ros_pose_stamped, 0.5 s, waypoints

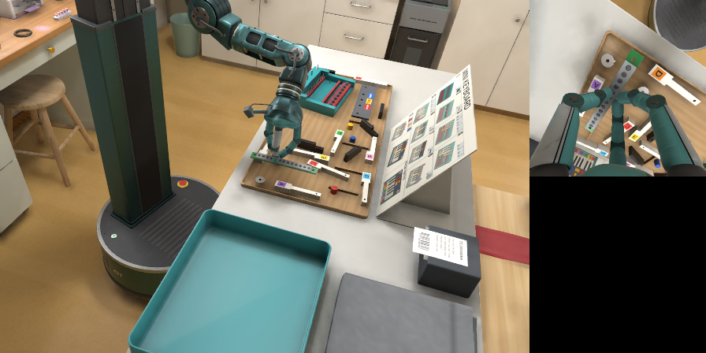R 516 -48 861, 4 -14 -99, -28 95 -15, 6, tips 0 -18 153, 7 4 149, -7 4 149. Base. Camera 967 -857 1575, -39 65 -65, 82 56 7
pose: {position: {x: 0.5158, y: -0.0481, z: 0.8611}, orientation: {x: -0.144, y: 0.987, z: -0.073, w: 0.011}}
gripper: {position: 0.0062}
thumb: {thumb_x: 0.0000, thumb_y: -0.0183, thumb_z: 0.1532}
index: {index_x: 0.0070, index_y: 0.0040, index_z: 0.1489}
middle: {middle_x: -0.0069, middle_y: 0.0040, middle_z: 0.1487}
base: {forward: 0.0000, left: 0.0000, turn_left: 0.000}

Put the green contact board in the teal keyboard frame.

pose: {position: {x: 0.5159, y: -0.0481, z: 0.8808}, orientation: {x: -0.144, y: 0.987, z: -0.072, w: 0.010}}
gripper: {position: 0.0000}
thumb: {thumb_x: 0.0000, thumb_y: -0.0052, thumb_z: 0.1466}
index: {index_x: 0.0002, index_y: -0.0004, index_z: 0.1444}
middle: {middle_x: -0.0009, middle_y: 0.0002, middle_z: 0.1453}
